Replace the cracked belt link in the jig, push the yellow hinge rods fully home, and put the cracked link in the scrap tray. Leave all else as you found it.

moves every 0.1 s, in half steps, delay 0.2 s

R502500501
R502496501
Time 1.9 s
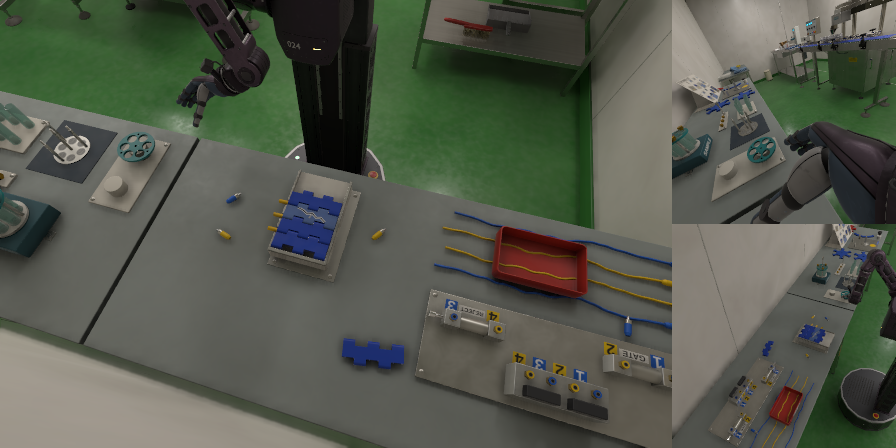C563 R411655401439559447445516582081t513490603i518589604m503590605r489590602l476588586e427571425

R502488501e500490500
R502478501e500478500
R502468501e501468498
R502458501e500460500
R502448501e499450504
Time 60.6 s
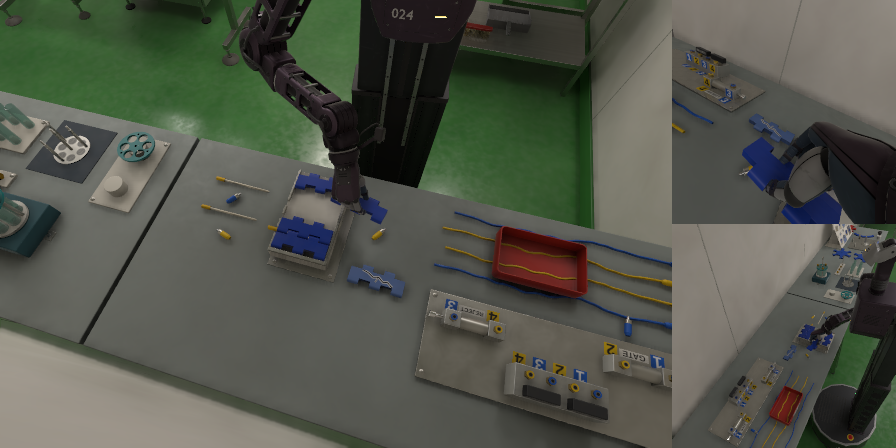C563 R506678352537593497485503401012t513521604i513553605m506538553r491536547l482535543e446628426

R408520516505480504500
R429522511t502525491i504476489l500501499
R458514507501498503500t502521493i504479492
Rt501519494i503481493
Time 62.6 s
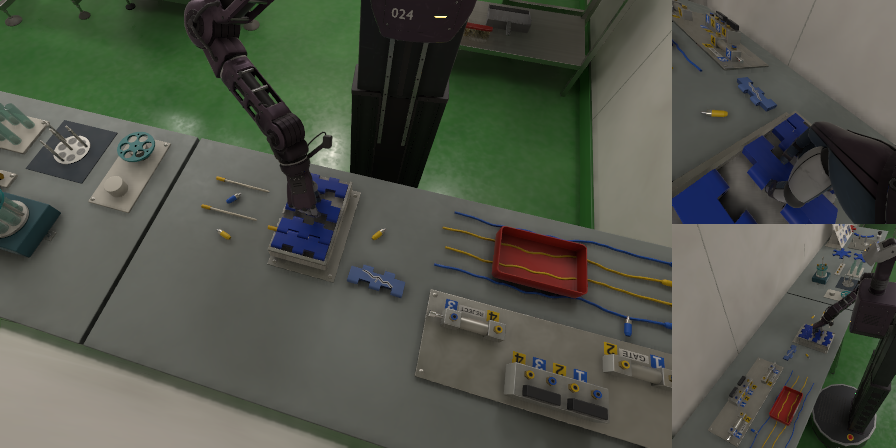C563 R484687354527596508501508400013t513520604i513553605m506538553r491536546l481536542e434617423

R495504502497500490500
R495502502t501513497
R496502500
R498502499t500515496i502485495
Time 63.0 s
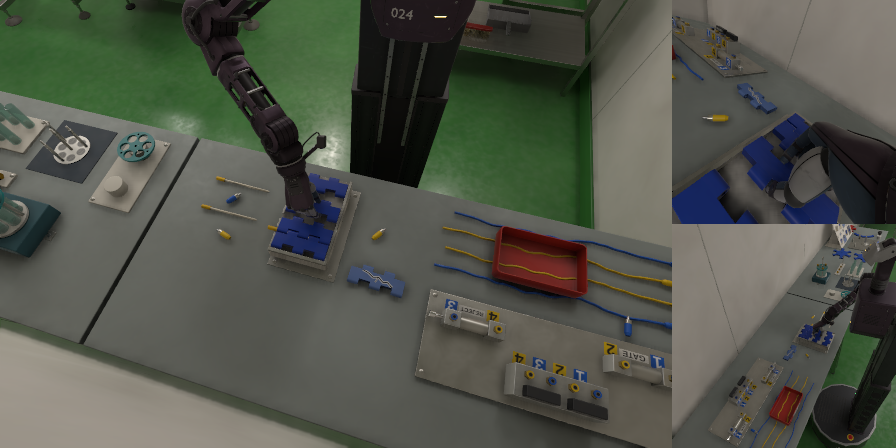C563 R484688354534594505502505400013t513521604i513553605m506538553r491536546l481536542e433616423

Rt501518495i503483494
Rt501521493i504480492
Rt500511498i502490497
Rt499500500i499500500
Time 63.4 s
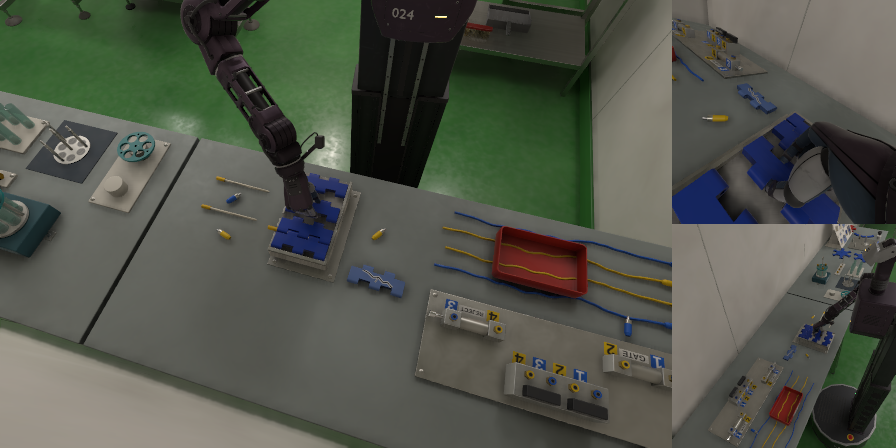C563 R484688354535594506502505400012t514521604i514553605m506538553r491536546l481536542e433615423

Rt499497500i498502500
Rt499496500i498504500
Rt499492500i499511500m500499502r500500501l500499502
Rt499492500i499512500m500500505r500498505
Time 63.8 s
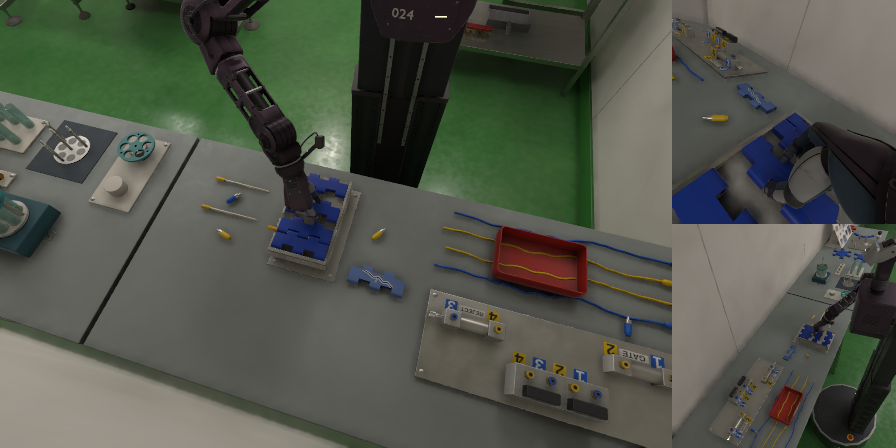C563 R484688354534594506502505400016t514518604i513555606m506538553r491536546l481536542e433615423

Rt499497500i499512499m500500505r500499504l500499504
Ri499510499m500500505r500498506l501498505
Rt500502500m499499504l501499503
Rm499499504r500499504l500500502
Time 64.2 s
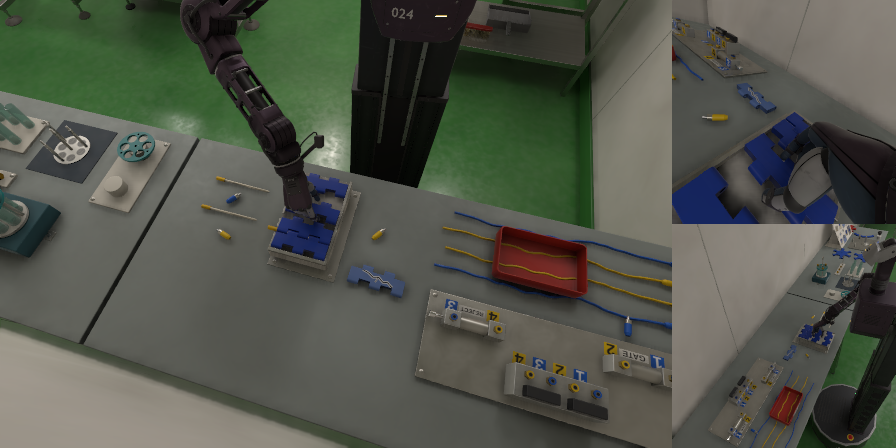C563 R483688355534594506502505400027t513512604i513566605m506538558r492535551l481534546e433615423

R504488501498504499500t500501500i500503500l500500501
R503468508496508499500i500502501m500500502
R504460519490516498500i500500501r500500501
R505470532484524496500i500496501l500500501
